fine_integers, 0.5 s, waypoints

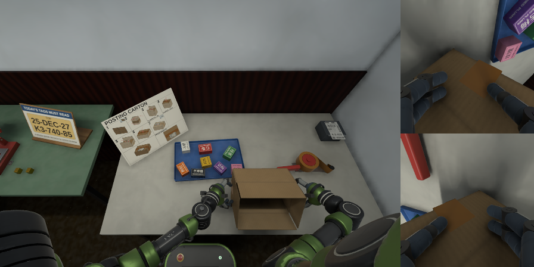R 387 -439 129, 32 34 -89, -91 -15 -38, 55, tips 0 -37 145, 12 35 146, -12 36 147. L 387 -138 125, 30 -56 -77, 90 -10 42, 55, tips 0 36 146, 12 -35 147, -12 -36 147. Base. Head 0 55. Camera 104 -2 1019, 57 0 -82, 0 -100 0
38652,-43932,12943,-20727,16671,-474,5507,0,-3659,14534,1152,3515,14646,-1152,3601,14661,38710,-13794,12498,19316,15244,-1615,5529,0,3650,14576,1151,-3548,14660,-1152,-3631,14652,0,0,0,13,9600

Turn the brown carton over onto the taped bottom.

38254,-43530,12440,-21838,18857,3924,5500,0,-3796,14631,1151,3486,14658,-1151,3451,14662,38187,-14109,12257,19715,17669,-5801,5607,0,3824,14566,1152,-3528,14705,-1152,-3335,14645,4,0,-1,25,9603
